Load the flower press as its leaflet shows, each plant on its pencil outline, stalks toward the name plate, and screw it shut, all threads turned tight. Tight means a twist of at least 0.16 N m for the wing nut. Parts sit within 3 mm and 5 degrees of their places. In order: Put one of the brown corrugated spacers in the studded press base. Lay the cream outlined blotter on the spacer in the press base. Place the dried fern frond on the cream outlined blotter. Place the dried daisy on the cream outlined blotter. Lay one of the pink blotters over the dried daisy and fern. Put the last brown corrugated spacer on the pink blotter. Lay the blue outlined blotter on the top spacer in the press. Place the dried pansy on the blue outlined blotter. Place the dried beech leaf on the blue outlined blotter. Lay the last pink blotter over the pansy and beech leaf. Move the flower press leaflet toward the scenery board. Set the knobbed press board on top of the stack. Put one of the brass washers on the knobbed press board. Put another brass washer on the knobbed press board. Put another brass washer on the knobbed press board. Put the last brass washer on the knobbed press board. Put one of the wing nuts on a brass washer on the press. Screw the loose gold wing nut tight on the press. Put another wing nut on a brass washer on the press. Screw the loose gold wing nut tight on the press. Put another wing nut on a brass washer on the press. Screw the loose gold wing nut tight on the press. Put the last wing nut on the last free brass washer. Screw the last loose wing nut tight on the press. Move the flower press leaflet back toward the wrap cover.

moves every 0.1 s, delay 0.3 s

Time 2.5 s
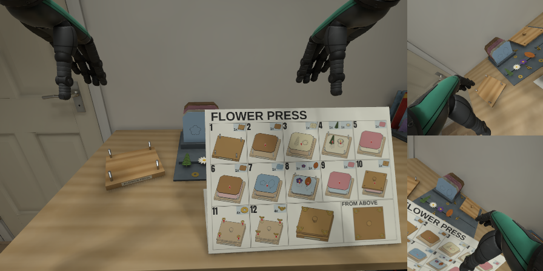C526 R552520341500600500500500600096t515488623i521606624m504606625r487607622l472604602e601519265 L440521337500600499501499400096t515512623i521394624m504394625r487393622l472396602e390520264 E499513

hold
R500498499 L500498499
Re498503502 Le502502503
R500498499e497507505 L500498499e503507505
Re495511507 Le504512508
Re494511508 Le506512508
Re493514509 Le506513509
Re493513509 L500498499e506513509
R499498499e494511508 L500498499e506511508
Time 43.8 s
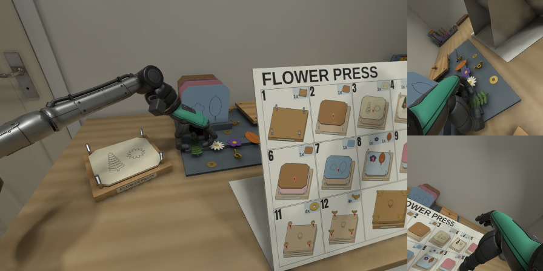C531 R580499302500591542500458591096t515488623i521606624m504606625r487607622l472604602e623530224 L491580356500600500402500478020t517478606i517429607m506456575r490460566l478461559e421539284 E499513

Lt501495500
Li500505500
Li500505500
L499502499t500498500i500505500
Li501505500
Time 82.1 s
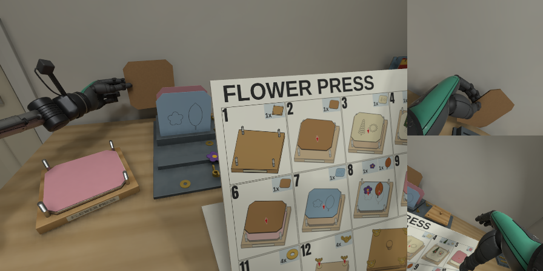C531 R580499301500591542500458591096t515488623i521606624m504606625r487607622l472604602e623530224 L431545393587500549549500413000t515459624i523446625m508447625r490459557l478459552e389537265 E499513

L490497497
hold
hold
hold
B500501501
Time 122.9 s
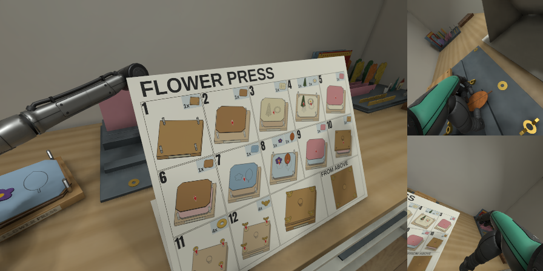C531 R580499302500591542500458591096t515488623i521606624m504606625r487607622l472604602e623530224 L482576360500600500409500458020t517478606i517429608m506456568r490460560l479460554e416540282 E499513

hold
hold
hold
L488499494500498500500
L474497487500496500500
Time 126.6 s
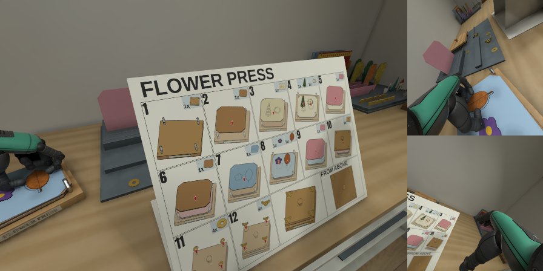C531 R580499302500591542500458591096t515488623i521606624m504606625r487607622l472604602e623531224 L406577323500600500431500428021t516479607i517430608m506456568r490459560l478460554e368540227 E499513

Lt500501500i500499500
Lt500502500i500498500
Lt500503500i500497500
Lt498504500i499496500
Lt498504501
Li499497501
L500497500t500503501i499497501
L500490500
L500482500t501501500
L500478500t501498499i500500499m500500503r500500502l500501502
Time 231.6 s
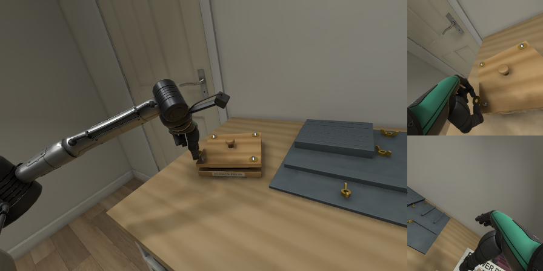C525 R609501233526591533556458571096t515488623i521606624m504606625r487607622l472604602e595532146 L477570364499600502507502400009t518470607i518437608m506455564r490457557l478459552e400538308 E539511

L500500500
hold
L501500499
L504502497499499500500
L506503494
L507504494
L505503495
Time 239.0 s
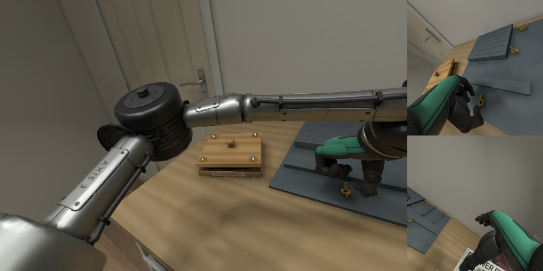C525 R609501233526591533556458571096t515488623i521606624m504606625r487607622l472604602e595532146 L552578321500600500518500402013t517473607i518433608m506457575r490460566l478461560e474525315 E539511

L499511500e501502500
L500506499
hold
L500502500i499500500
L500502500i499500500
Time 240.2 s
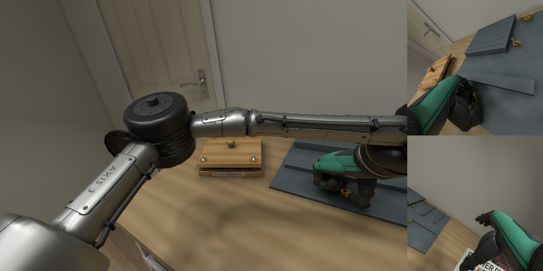C525 R610501233526591533556458571096t515488623i521606624m504606625r487607622l472604602e596533146 L552585322500600500519500402008t518469607i518435608m506457575r490460566l478461560e475527315 E539511

Lt500498500i501505500
Lt500497500
Lt500501500i500501500
Lt500499499i500502499m500500498r500500499l501500499
Lt500498498i500503498m500500497r500500497l501500497
Lt500497498i500504498m500500497
L500499499500500500500m500500497r500500497
L500495499m500500497r500500497l501500498
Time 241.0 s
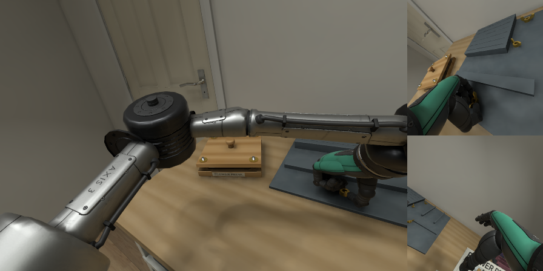C525 R609501233526591533556458571096t515488623i521606624m504606625r487607622l472604602e595533146 L552585322500600500519500402005t518467606i518439607m506457574r490460565l479461559e475527315 E539511

L500489499m500500497l501499498
L500482500m500500497r500500497l500499498
L499478500m500500497l500500498
L499478500
L499484500t501497499m500500497r500499498l500499498
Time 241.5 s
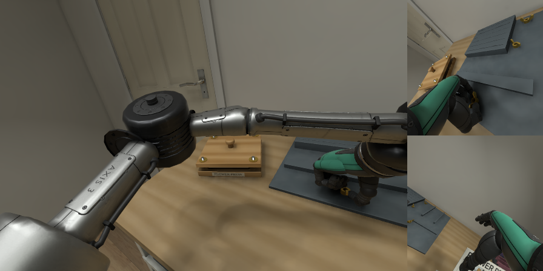C525 R609501233526591533556458571096t515488623i521606624m504606625r487607622l472604602e595532146 L552582322500600500519500402004t517467606i518440607m506456569r490460561l479460555e474526315 E539511

hold
hold
Lt500497499m500499499r500498499
hold
L498499501
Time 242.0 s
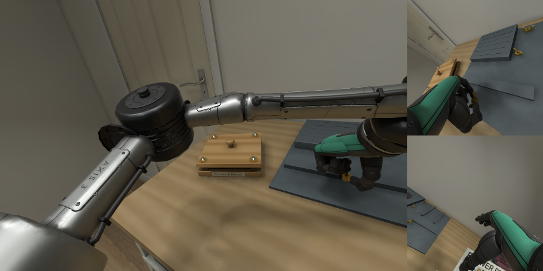C525 R609501233526591533556458571096t515488623i521606624m504606625r487607622l472604602e595533146 L552575322500600500519500402004t518467606i518440607m506456565r490459558l479459552e474524315 E539511

L489497506500503500500
L477495513500506500500e469496510
L463493521500510500500e453495513
L455492526500513500500e441498513
L451491529500514500500e433502510
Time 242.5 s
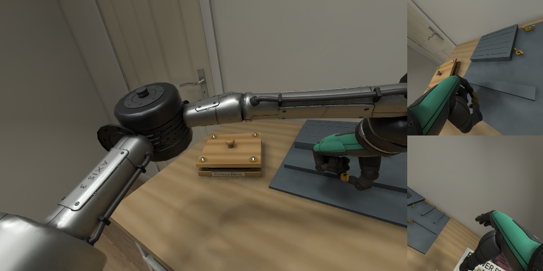C525 R609501233526591533556458571096t515488623i521606624m504606625r487607622l472604602e595533146 L550574323500600500517500401004t518467606i518440607m506455564r490457557l479459552e468523317 E539511

L450491529500514500500e434504504
L449491529500514500500e433506499
L449492528500514500500
L449492529500514500500
L450490530500514500500
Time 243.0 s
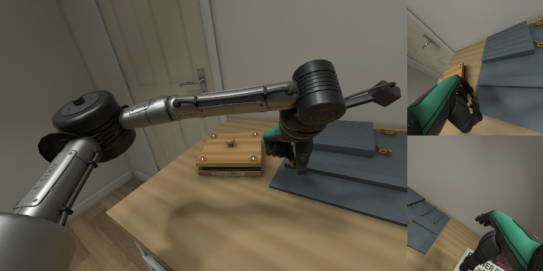C525 R609501233526591533556458571096t515488623i521606624m504606625r487607622l472604602e595532146 L527570336501600500495500400004t518467606i518440607m506455564r490457557l479459552e437524320 E539511

L449491530500514501500
L449491529501514501500
L449491529501514500500
L451492528500514500500
L456497525500512500500
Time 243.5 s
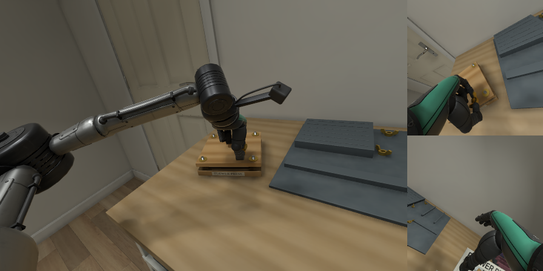C525 R609501233526591533556458571096t515488623i521606624m504606625r487607622l472604602e595532146 L502566351500600500471500404004t518467606i518440607m506455564r490457557l479459552e408532313 E539511

L463504521500510500500
L478514513500506500500
L491518505
L499514500
L500506500
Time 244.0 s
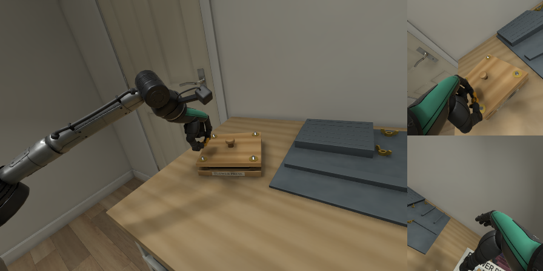C525 R609501233526591533556458571096t515488623i521606624m504606625r487607622l472604602e596532146 L480565363501600500451500413004t518467606i518440607m506455564r490457557l479459552e395539303 E539511

hold
hold
hold
L502503494501501500500
L504506490
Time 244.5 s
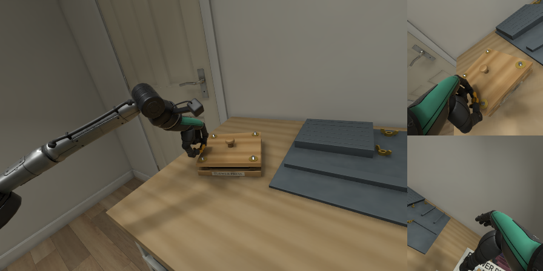C525 R609501233526591533556458571096t515488623i521606624m504606625r487607622l472604602e595532146 L479570364501600500451500413004t518467606i518440607m506455564r490457557l479459552e394539302 E539511

L503505491501501500500
hold
hold
hold
L500501500500500501500
L500502500
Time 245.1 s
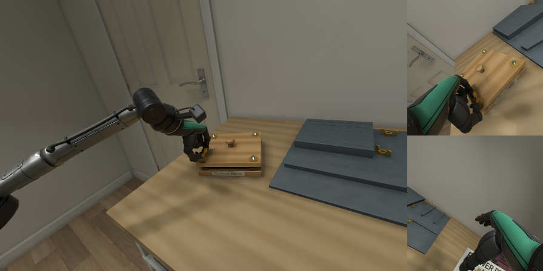C525 R609501233526591533556458571096t515488623i521606624m504606625r487607622l472604602e595532146 L480572361501600501450501414004t518467606i518440607m506455564r490457557l479459552e393540302 E539511

L500503500
L500502501
L500502501
L500502500
L500502500
L500502500
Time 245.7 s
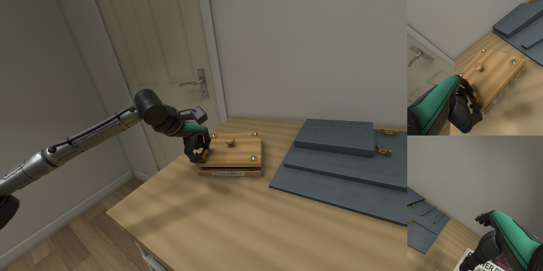C525 R609501233526591533556458571096t515488623i521606624m504606625r487607622l472604602e595532146 L480573361500600501450501414004t518467606i518440607m506455564r490457557l479459552e393540302 E539511

hold
hold
hold
L500501500499513500500
L500501500499527500500
L500501500500540500500
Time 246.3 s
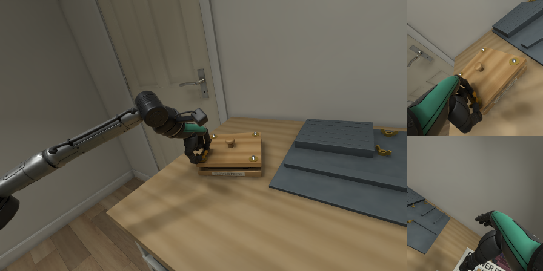C525 R609501233526591533556458571096t515488623i521606624m504606625r487607622l472604602e595532146 L480574362500600501450501414004t518467606i518440607m506455564r490457557l479459552e393540302 E539511

L500501500500547500500
L500501501500552500500
L500500501500550500500e516493516
L500500500500533500500
L500500500500514500500
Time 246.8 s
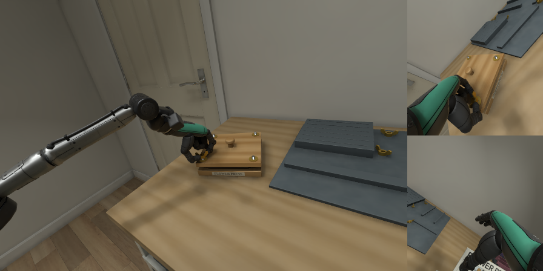C525 R609501233526591533556458571096t515488623i521606624m504606625r487607622l472604602e595532146 L480574362500600500411500454004t518466606i518439607m506455564r490457557l479459552e394540303 E539511

hold
hold
hold
Lt500499500i500502500
L499499500500504500500t500499500i500501500
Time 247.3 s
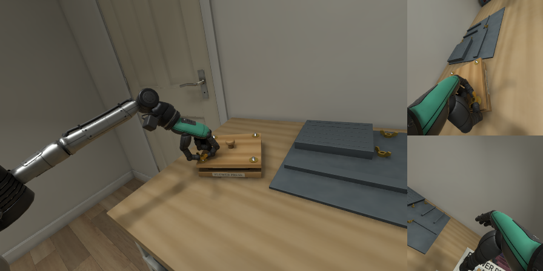C525 R610502233526591533556458571096t515488623i521606624m504606625r487607622l472604602e595533146 L481574362500600500400500491004t518466606i518439607m506455564r490457557l479459552e398539306 E539511

L501498500501521504500t500501500i500499500
L502498500501540508500t500502500i500498499
L503496499502552510500t500503501i500498499
L502495499504555510500t500502500
L502496498506555509500e542488520
L501497498506548508500t499501499e533489513
L500493499504510505500
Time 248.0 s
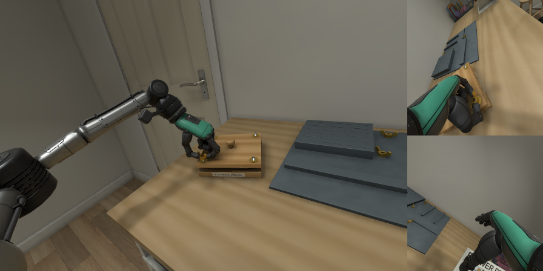C525 R610501233526591533556458571096t515488623i521606624m504606625r487607622l472604602e595533146 L481573362491600504411490544008t519469607i518436607m506455564r490457557l479459552e412536315 E539511

L500491500502468503500i500501500
L499487501501443501500t499500499
L498488501500437500500t499500500m500501504r500501502l500501502
L499490501500436499500i500500501m500500506r500500504l500501504e469501484
L499493500501437499500i500499501m500500506r500501504l500501503e473501484
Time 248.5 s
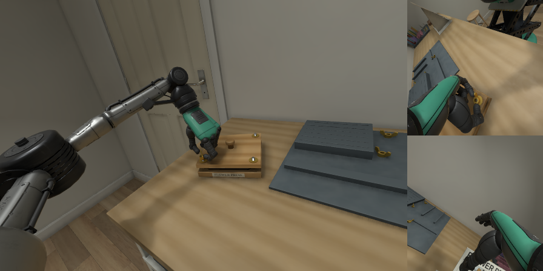C525 R610502233526591533556458571096t515488623i521606624m504606625r487607622l472604602e595533146 L481571362482598512422479558010t518470606i518436607m506455564r490457557l479459552e414534316 E539511

L499496500501437499500t500500501m500500506e479502486
L499498500500437499500r499500502l500500502e485503490
L499499500500437499500m500500503r499500502
L499500499500437500500m500500502
L499500499500437500500r500500502l500500502
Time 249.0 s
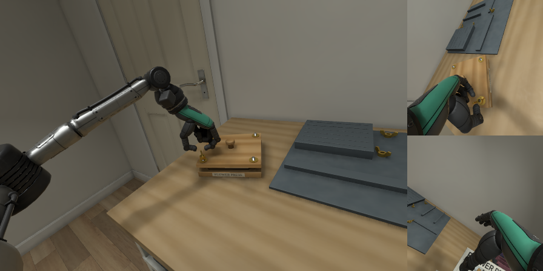C525 R610502233526591533556458571096t515488623i521606624m504606625r487607622l472604602e595533146 L480567362480598491412478457010t518470606i518435608m506456572r490459561l478460556e403535309 E539511

L500500499500437500500r500500502e513493509
L500500499500437500500l501500501
L500500498500437500500r500501501l501500501e524488514
L500503498499437500500r500501501
L500505499499441501500l500501501e529490514
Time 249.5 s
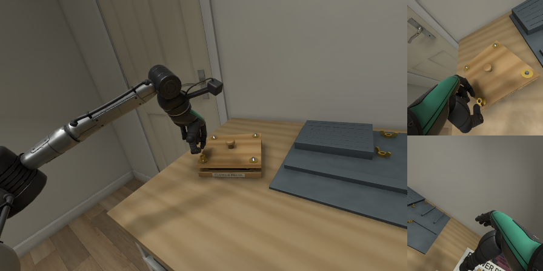C525 R610502233526591533556458571096t515488623i521606624m504606625r487607622l472604602e595533145 L481567362499598479496479402010t518470607i518435608m506456574r490458564l478460559e406534311 E539511

L500512499499461501500r500501501e520495510
L500516499500487501500
L500513500500520501500
L500505501499546501500
L499500501499560501500
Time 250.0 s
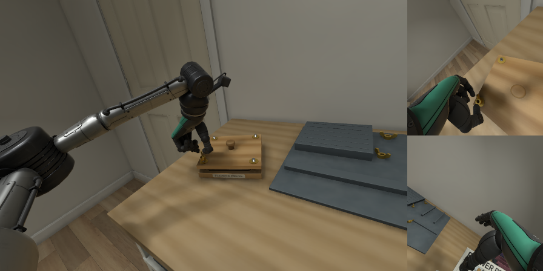C525 R610502233526591533556458571096t515488623i521606624m504606625r487607622l472604602e595533146 L481570361516598487573479435010t518470607i518435608m506456574r490460566l478461560e415531316 E539511

L500500501500563500500
L500500501500563500500
L500499500500563500500
L500499500500563499500t499500499e487504492
L501500500500563499500i500501499
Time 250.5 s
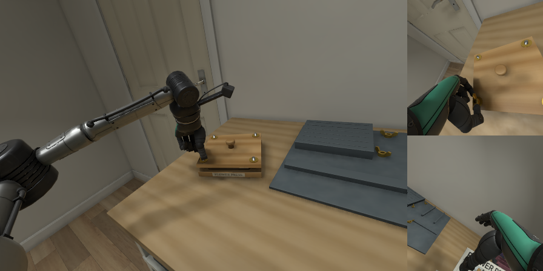C525 R610501233526591533556458571096t515488623i521606624m504606625r487607622l472604602e595533146 L481573361499598479501479402010t518471607i518435608m506456574r490460566l478461560e404535311 E539511

L501499500500563499500t498500499
L501500500500563499500
L501500500499564500500e515494511
L501500500499564500500i500502500
L501499500499563500500t498501500
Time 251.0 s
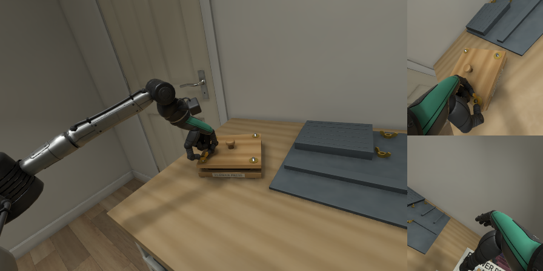C525 R610502233526591533556458571096t515488623i521606624m504606625r487607622l472604602e595533146 L481573362480598490414478453010t518471606i518435608m506456574r490460566l478461560e403537310 E539511

L501500499499563500500t498501501
L501499499499563500500e534494516
L501499498499556500500
L500495499499516500500t499500500
L500492500499471501500
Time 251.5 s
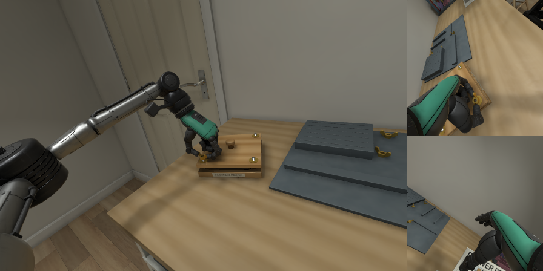C525 R610502233526591533556458571096t515488623i521606624m504606625r487607622l472604602e595533146 L481573363482598513419478554010t517471606i518436608m506456574r490460566l478461560e416534317 E539511

L499488501499443500500i500499500e473499488
L499488500499437500500t501499500i500499500e470499485
L499490500500436499500
L499493500500437499500
L499496500500437499500
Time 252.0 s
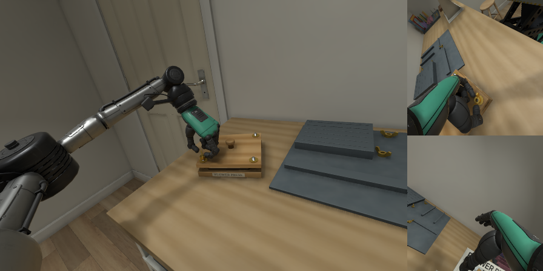C525 R610501233526591533556458571096t515488623i521606624m504606625r487607622l472604602e595533146 L481569363480598509411478540010t516471606i518436608m506456574r490460566l478461560e411533314 E539511

L498498500500437499500
L499499500500437499500
L499500499500437500500e499497500
L500500499500437500500
L500500499500437500500
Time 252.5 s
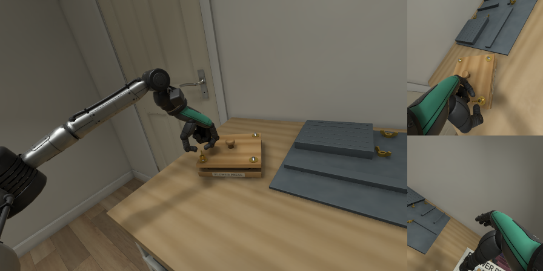C525 R610501233526591533556458571096t515488623i521606624m504606625r487607622l472604602e595533146 L480567362483598487423479440010t517471607i518435608m506456574r490460566l478461560e402536309 E539511

Re499500500 L499500498500437500500e519489511
L500501498500437500500
L500501499500437501500
L500505499499440501500e530491515
L500512499499460501500e519495510
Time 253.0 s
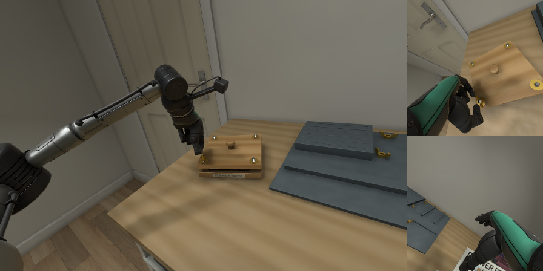C525 R610502233526591533556458571096t515488623i521606624m504606625r487607622l472604602e595533145 L481568361504598480517479404010t517471607i518435608m506456574r490460566l478461560e408532312 E539511

L500517498
L499514499
hold
hold
hold
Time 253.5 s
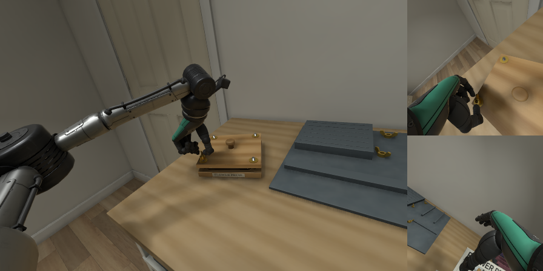C525 R610502233526591533556458571096t515488623i521606624m504606625r487607622l472604602e595532145 L481572361515598487574480436010t517471607i518435608m506456574r490460566l478461560e415530316 E539511

hold
L500500500500524500500
L500500501500548500500
L499499501500562500500
L499498501500563500500
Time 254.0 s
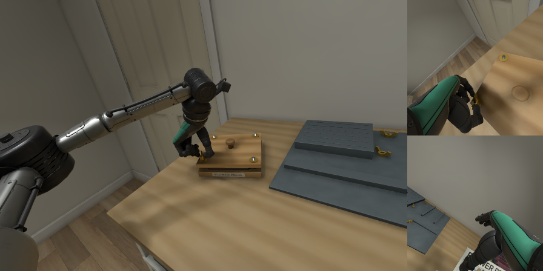C525 R610502233526591533556458571096t515488623i521606624m504606625r487607622l472604602e595533145 L481573361514598485567479429010t517471607i518435608m506456574r490460566l478461560e414531315 E539511

L500499501500563500500
L501499501500564500500e481506488
L501499501500564499500t499500499
L500498500501563499500
L500499500500563499500
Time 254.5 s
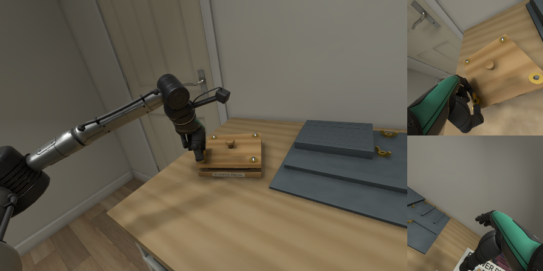C525 R610502233526591533556458571096t515488623i521606624m504606625r487607622l472604602e595533145 L480573361492597479470478407010t518471607i518435608m506456574r490460566l478461560e403536309 E539511

L501499501500564499500
L502500500500564499500t499500500i500502499e515495511
L501499500500563499500
L501499499500563499500
L501500499499563500500t499500500e530493516
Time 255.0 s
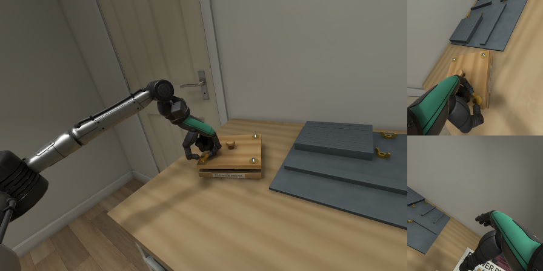C525 R610502233526591533556458571096t515488623i521606624m504606625r487607622l472604602e595533145 L481573362478597496404478483011t518471606i517435608m506456574r490460566l478461560e405537311 E539511

L501500499499564500500
L500498499500556500500t499500500i500502500
L500495500500515500500
L499491501500470500500
L499488501500443500500t499499500e473499488
